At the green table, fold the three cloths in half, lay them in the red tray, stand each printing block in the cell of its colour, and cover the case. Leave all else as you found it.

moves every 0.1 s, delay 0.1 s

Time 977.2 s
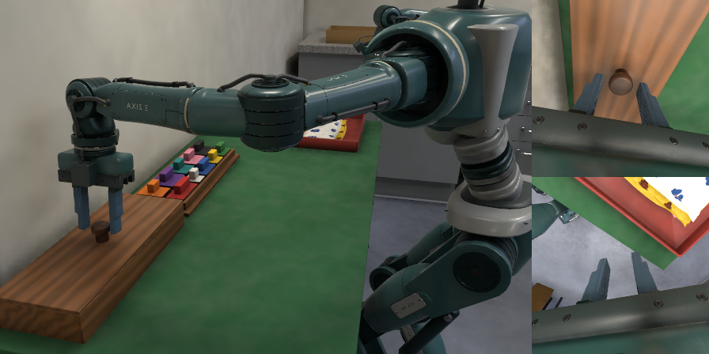C524 R581592620500600500445500584031e654545631 L428605436497599486597500477048e499549415

L501508500
hold
hold
hold
L500499500500500500460
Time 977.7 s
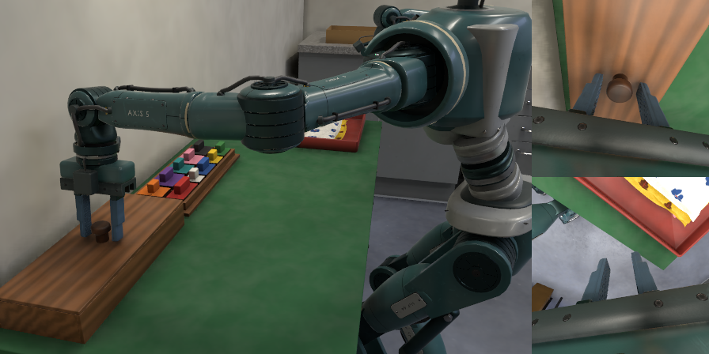C524 R581592620500600500445500584031e654545631 L428608436497599486597500477048e499549415

L500499500500500500460
L500500500500500500460
L500500500500500500466
hold
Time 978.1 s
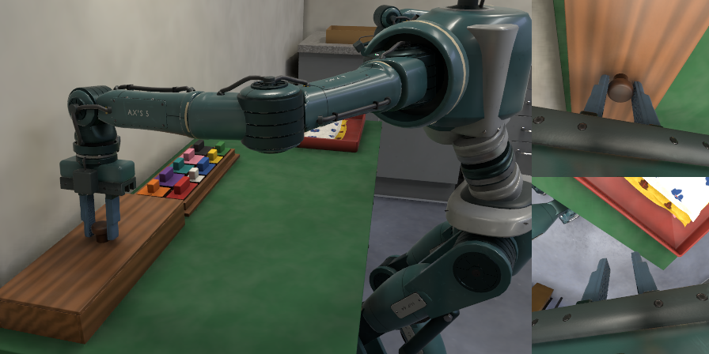C524 R581592620500600500445500584031e654545631 L428608436497599486597500477032e499549415

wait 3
L500497500
L500493500
L499487500
L500483500
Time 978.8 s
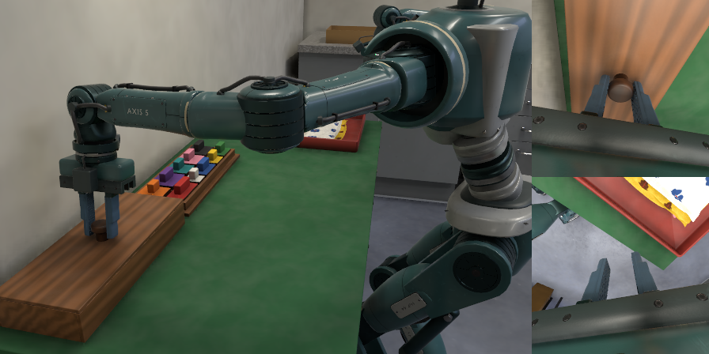C524 R580592620500600500445500584031e654545631 L428607436497599486597500477031e499549415

L500480501
L500480501
L500481502
L501484502
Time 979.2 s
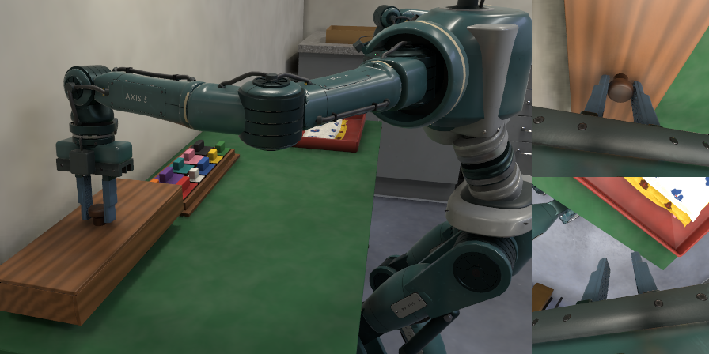C524 R580592620500600500445500584031e654545631 L428599436497599486597500477031e499548415

Re500501500 L501485503e500494500
L501484504
L502485507
L502487509
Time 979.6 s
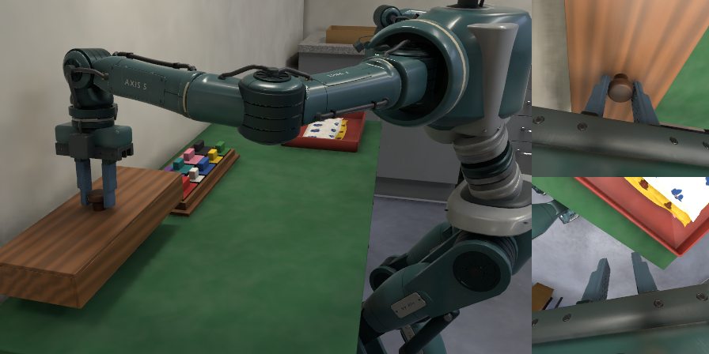C524 R581592620500600500445500584031e654545631 L428593437497599486597500477031e499546415

L502489510
L502492509
hold
L501498502
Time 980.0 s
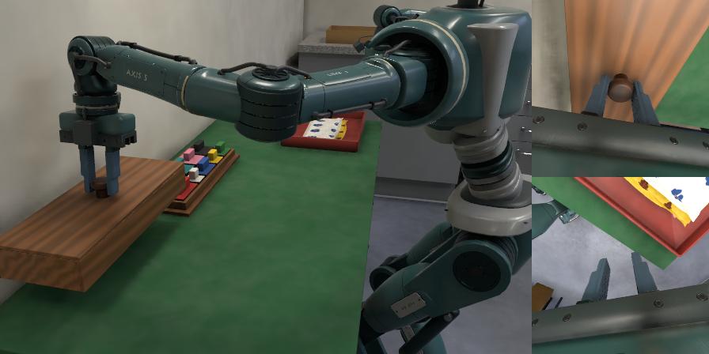C524 R581592620500600500445500584031e654546631 L429590441497599486597500477031e498546416

hold
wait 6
L502498505
L504498511
L504498517
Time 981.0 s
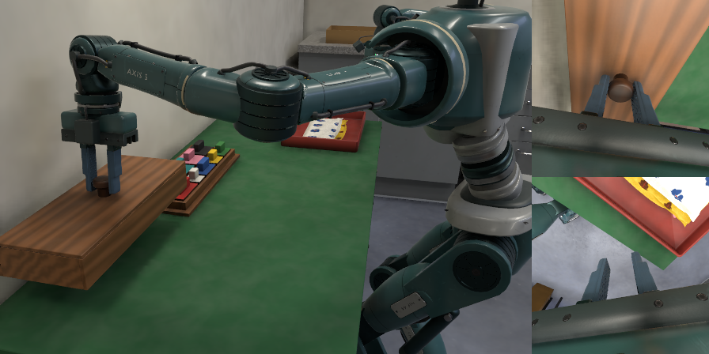C524 R580592620500600500445500584031e654546631 L430590442497599487597500477031e498546416

L504498519
L505498521
L506498524
L507498527
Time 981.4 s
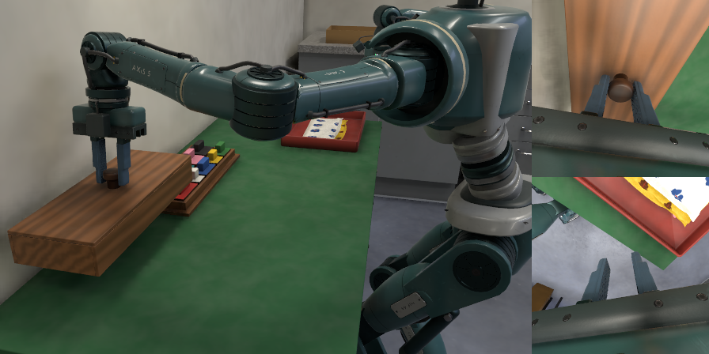C524 R580592620500600500445500584031e654546631 L431589449497599486597500477031e497546418

L507498529
L508498531
Re500501500 L508498533e491497513
L508498535e491496514
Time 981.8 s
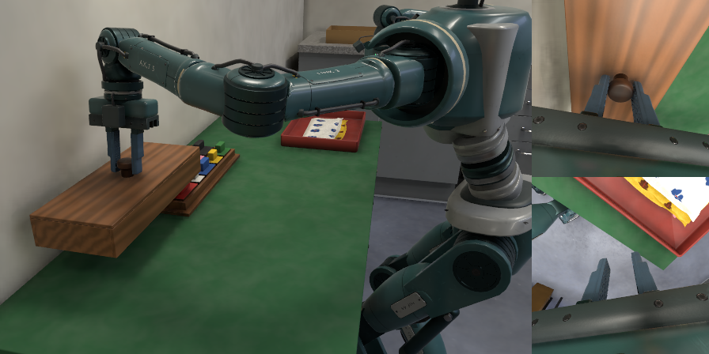C524 R580592620500600500445500584031e654546631 L434589463497599486597500477031e494546422

L508498533
L508499532
L508499531
L507498531
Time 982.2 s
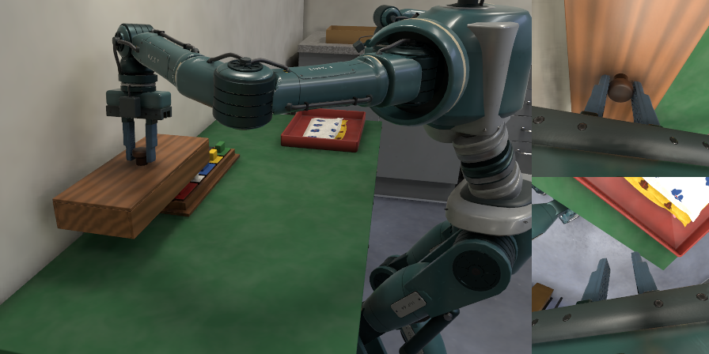C524 R580592620500600500445500584031e654545631 L437589477497599486597500477031e490545429

L507498529
L507498528
L507499527
L507499527
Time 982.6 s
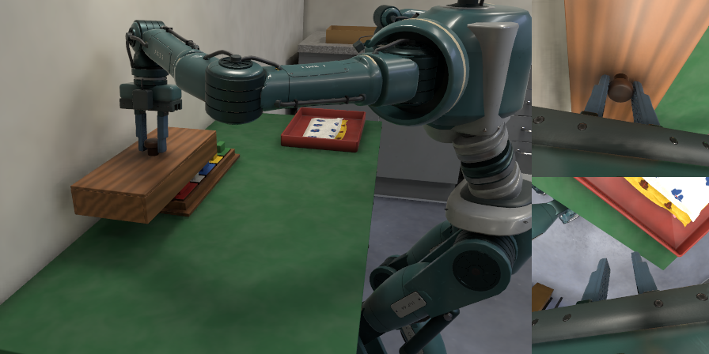C524 R580592620500600500445500584031e654545631 L440589489497599487597500477031e486545436

Re500501500 L507499528e494496518
L507499530
L507498531
L508499532
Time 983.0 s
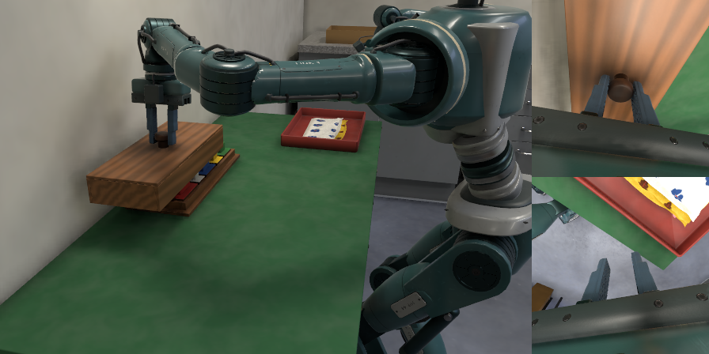C524 R581592620500600500445500584031e654546631 L443589502497599487597500477031e483545444

L509499533
L509499533
L508499533
L508500532
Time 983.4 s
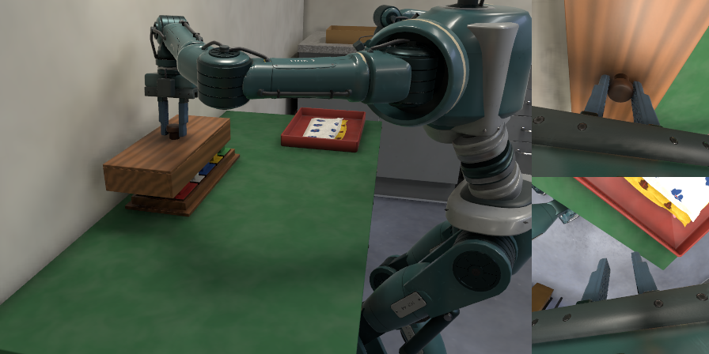C524 R580592620500600500445500584031e654546631 L446589515497599487597500477031e481545454

L508501530
Re500501500 L507505527e499499522
L505508523e500500519
L503512514e500504511
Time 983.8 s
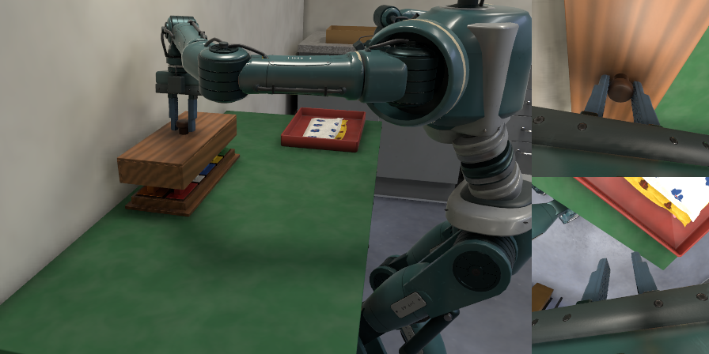C524 R581592620500600500445500584031e654546631 L449591528497599487597500477031e480545465

L502515507e500507505
L501515501e500506500
L501513500
Re501494500 L500507500e499503499
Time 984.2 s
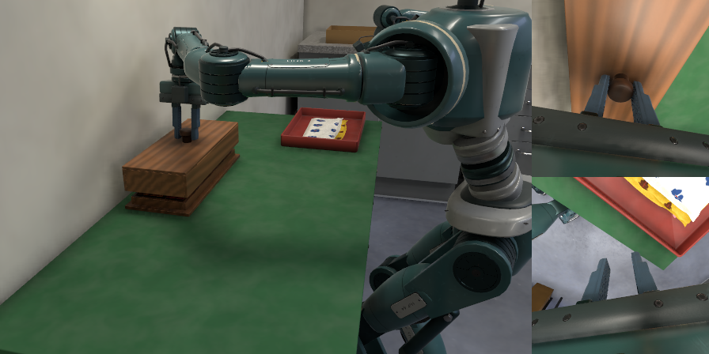C524 R580592620500600500445500584031e654546631 L449597530497599487597500477031e480547468

hold
hold
hold
L501500500
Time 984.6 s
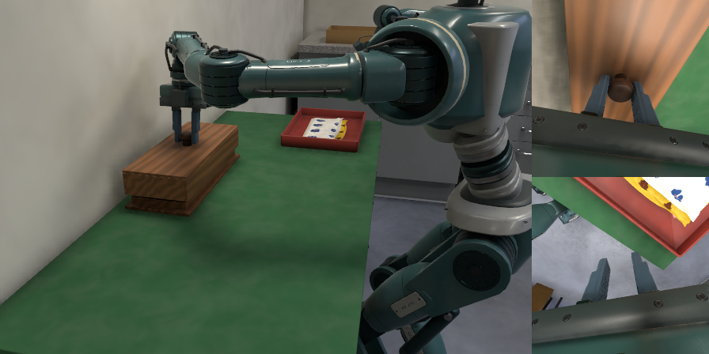C524 R580592620500600500445500584031e654545631 L449599530496599487597500477031e480548468

L501502500
L501504500
L500504500
L500504500
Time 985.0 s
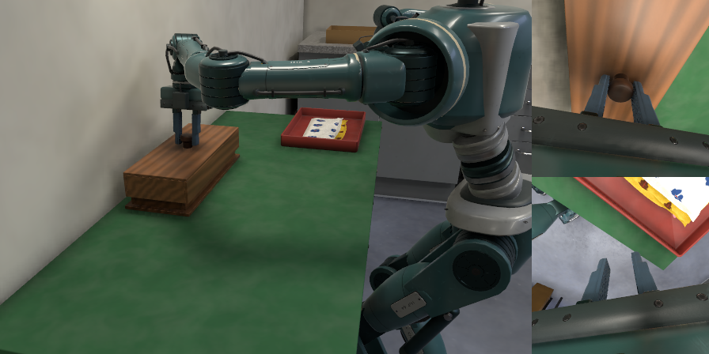C524 R580592620500600500445500584031e654545631 L450600530496599487597500477031e480549468

L500504500
L500504500
L500503500
hold
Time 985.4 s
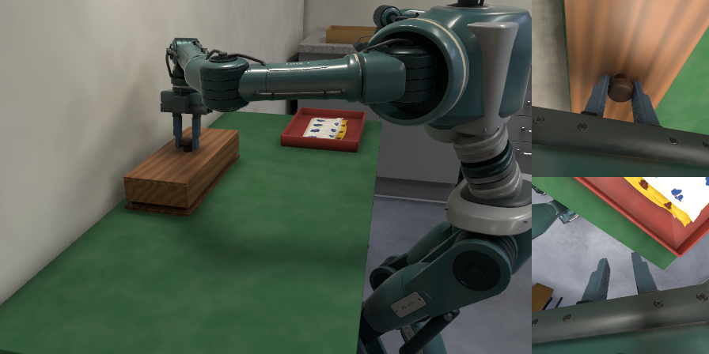C524 R580592620500600500445500584031e654545631 L450603530496599487597500477031e480550468

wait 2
L500500500
L500502500
L501503500
L501503500
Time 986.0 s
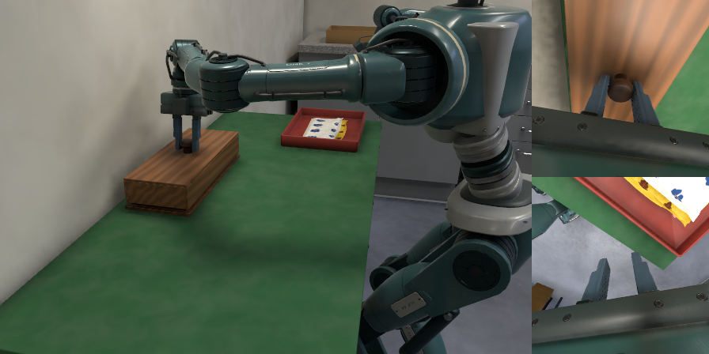C524 R581592620500600500445500584031e654545631 L449604530496599487597500477031e480551468

L500503500
L500503500
L500503501
L501502501
